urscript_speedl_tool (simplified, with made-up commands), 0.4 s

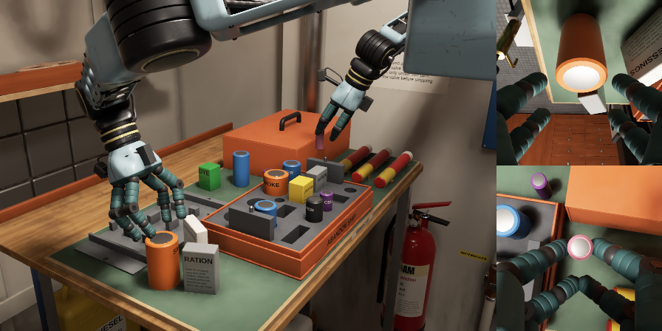R 189 325 1076, -40 90 18, 42 0 91, 14, tips 18 -14 131, 19 16 131, -19 6 128, -19 -6 127. L -149 355 676, 37 90 -24, 54 0 84, 54, tips 18 35 130, 19 -35 131, -19 -35 131, -19 36 131. Base. Camera 1382, 0 36 93, 100 1 0

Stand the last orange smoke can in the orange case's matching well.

right: speedl(in_tool([0.011, -0.087, 0.004, -0.29, 0.00, 0.56]), a=5)
right: rq_move(255)
right: set_thumb([0.000, 0.000, 0.000])
right: set_index([0.000, 0.000, 0.000])
right: set_middle([0.000, 0.000, 0.000])
right: set_ring([0.000, 0.000, 0.000])
left: speedl(in_tool([0.000, 0.000, 0.000, 0.00, 0.00, 0.00]), a=5)
left: rq_move(131)
left: set_thumb([0.000, 0.000, 0.000])
left: set_index([0.000, 0.000, 0.000])
left: set_middle([0.000, 0.000, 0.000])
left: set_ring([0.000, 0.000, 0.000])
set_base([0.000, 0.000, 0.000])
